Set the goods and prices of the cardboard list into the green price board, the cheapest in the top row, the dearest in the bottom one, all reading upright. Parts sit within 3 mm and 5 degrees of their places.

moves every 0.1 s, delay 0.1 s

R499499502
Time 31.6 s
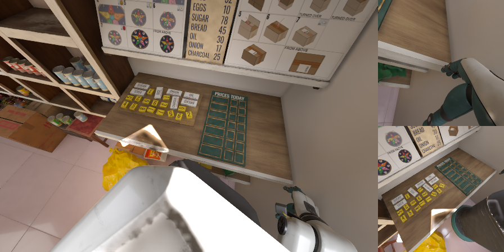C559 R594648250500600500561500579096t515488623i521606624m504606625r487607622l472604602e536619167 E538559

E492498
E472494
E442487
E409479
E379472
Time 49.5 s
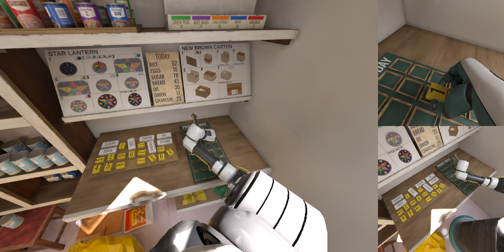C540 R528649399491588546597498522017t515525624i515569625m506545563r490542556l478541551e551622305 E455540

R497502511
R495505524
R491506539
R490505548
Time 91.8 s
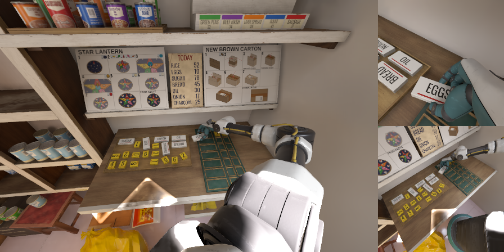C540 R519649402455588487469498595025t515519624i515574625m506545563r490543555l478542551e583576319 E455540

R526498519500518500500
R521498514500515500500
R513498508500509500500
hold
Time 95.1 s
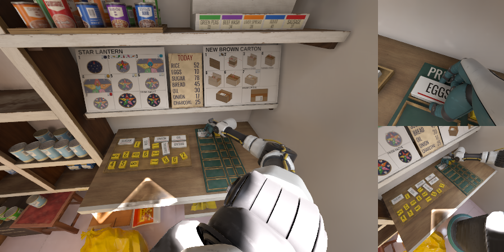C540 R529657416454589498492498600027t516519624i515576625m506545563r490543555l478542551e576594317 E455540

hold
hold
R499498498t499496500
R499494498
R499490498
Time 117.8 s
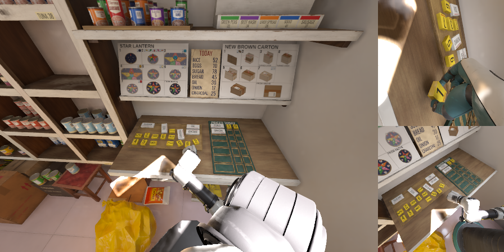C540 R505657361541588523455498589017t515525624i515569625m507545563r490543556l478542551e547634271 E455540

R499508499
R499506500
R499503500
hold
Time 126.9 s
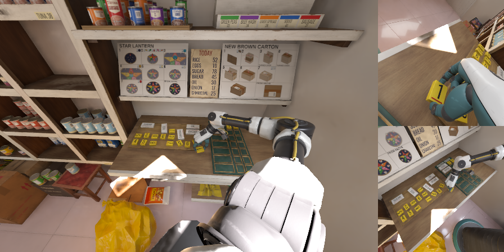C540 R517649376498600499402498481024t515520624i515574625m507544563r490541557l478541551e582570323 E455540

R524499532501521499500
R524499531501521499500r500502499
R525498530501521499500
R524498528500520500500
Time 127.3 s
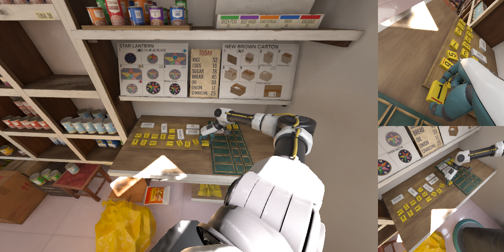C540 R527650389498600500400498509025t515520624i515574625m507545563r490542556l478542551e582568323 E455540

R524498526500521500500
R523498525500521500500
R523498524501521499500
R523498522501521499500
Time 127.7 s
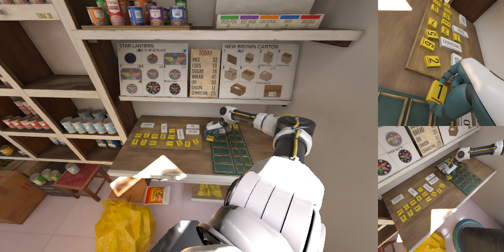C540 R536650400498600500406498535025t515520624i515574625m507545563r490543555l478542551e582569323 E455540

R523498520501521499500
R523498519500520500500
R523498517500520500500
R522498515500521500500
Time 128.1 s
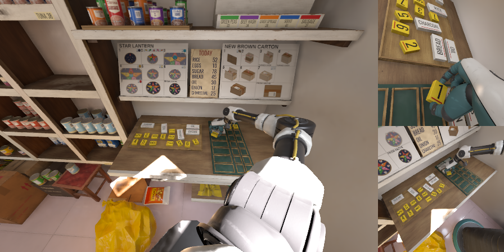C540 R545650409499600501420498559025t515520624i515574625m507545563r490543555l478542551e582570323 E455540

R522497513501521499500
R522498512501521499500
R522497511501521499500
R522498509500521500500
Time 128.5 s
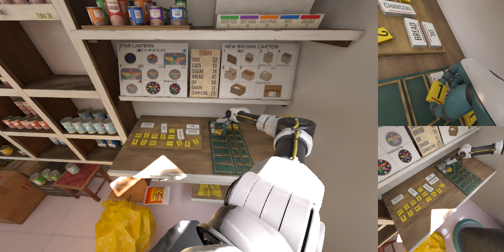C540 R554650415499600501439498579025t515520624i515574625m507545563r490543555l478542551e582570322 E455540

R522497508500521500500
R521498507500521500500
R521498506500521500500
R521498504500521500500
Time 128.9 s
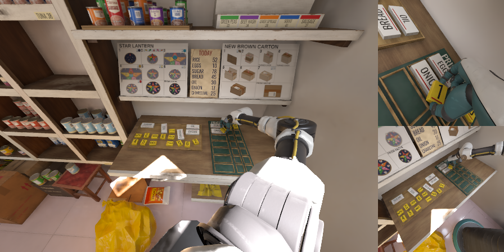C540 R563650419499600501462498593025t515520624i515574625m507545563r490543555l478542551e583571322 E455540

R521497503500521499500
R521497503500521499500
R519497502501519500500
R516498501501516500500
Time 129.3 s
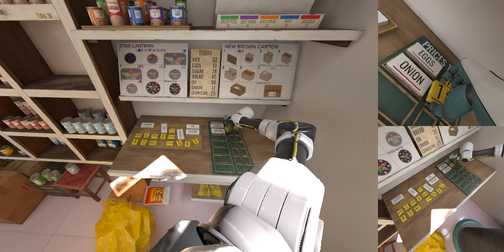C540 R571650421500600501489499599025t515520624i515574625m507545563r490543555l478542551e583573320 E455540

R511498500500511500500
R505498499500506500500
hold
hold
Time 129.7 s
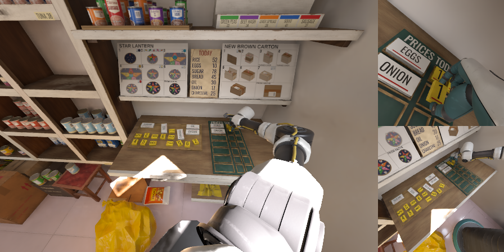C540 R576650423500600501505499600025t515520624i515574625m507545563r490543555l478542551e583577320 E455540

R498497497500500499500
hold
hold
R498500496501501500500
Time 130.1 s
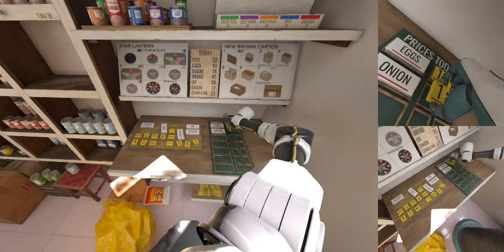C540 R576650423501600501506499600025t515520624i515574625m507545563r490543555l478542551e583577320 E455540

R497504495
R498507495501501500500
R499508497
R499509498t502511498
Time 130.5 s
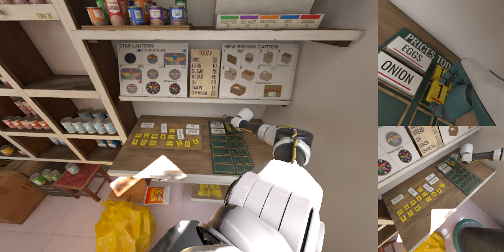C540 R576652422500600502507498600025t515520624i515574625m507545563r490543555l478542551e583579319 E455540

R498509498
R499507497
R499505497500500500500
hold
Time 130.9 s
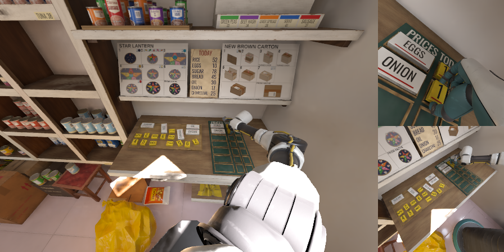C540 R575656422500600502507498600025t516520624i515574625m507545563r490543555l478542551e580585318 E455540

hold
hold
Rt501508499i501491499
Rt500503500i500497500
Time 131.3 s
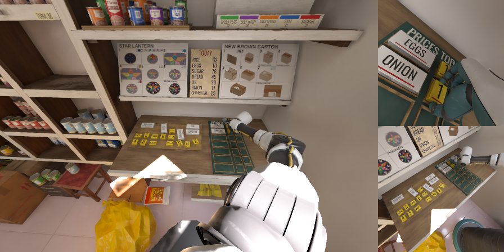C540 R576657422500600502507498600024t516520624i515574625m507545563r490543555l478542551e580586318 E455540

Rt500499500i500501500
Rt500497500i500503500
Rt500497500i500503500
hold
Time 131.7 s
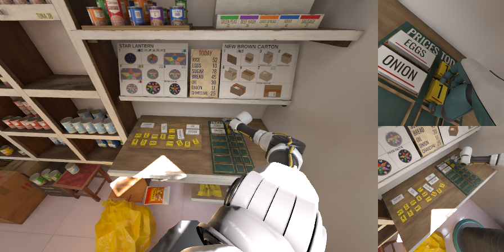C540 R576657422500600502507498600027t516519624i515577625m507545563r490543555l478542551e580586318 E455540

Rt500497500
Rt500496500
hold
Rt500495500
R499497498
R499494498i500502500
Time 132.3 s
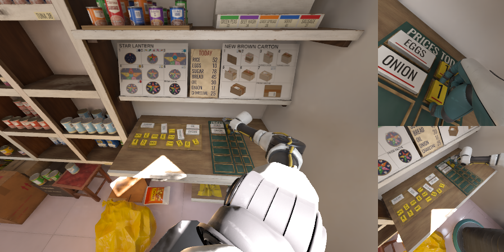C540 R576657422500600502507498600028t516518623i515577625m507545563r490543555l478542551e580586318 E455540

R499489498t500494501
R499484497
R497480497t500501500m500500501r500499501l500500501
R486481494500500498500m500499506r500498504l500498504
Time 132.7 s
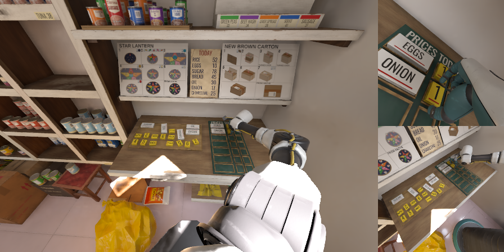C540 R575654422500600502507498600034t516512624i515579625m507545563r490543555l478542551e581583318 E455540

R471484491500500497500m500498507l500499503
R455489486499501495500t499501500m500499507r500498506l500499504
R446491484499501494500m499500506r500500504
R443493483499501493500r500500504l501498504
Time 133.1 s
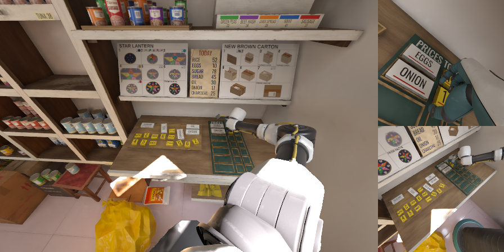C540 R564649419505600502507498600031t515515624i515579625m507543571r490541561l478541555e584575319 E455540

R442493483500500492500r500500502
R442495484500500492500r500500502l501499503
R442495485499500493500r500500502
R442497485499501493500
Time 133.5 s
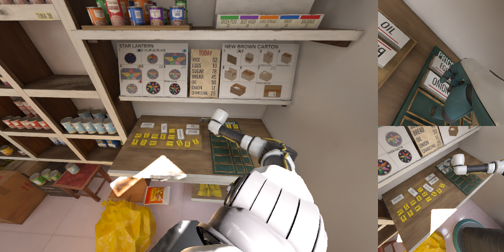C540 R543647413515599502508497600031t515515624i515579625m506543574r490541565l479539559e576593317 E455540

R442497485499501493500r500499501
R442499484499501493500
R442499485499501492500m500500501
R443500485499501492500
